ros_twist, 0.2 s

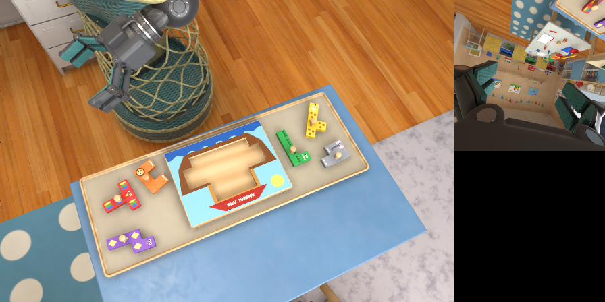R 517 -418 1139, -13 -92 -37, 99 -14 0, 112. Camera 960 -483 1694, -26 29 -92, 68 73 4

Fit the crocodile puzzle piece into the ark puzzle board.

twist: {linear: {x: 0.001, y: -0.002, z: -0.002}, angular: {x: 0.00, y: 0.00, z: 0.00}}
gripper: {position: 0.104}
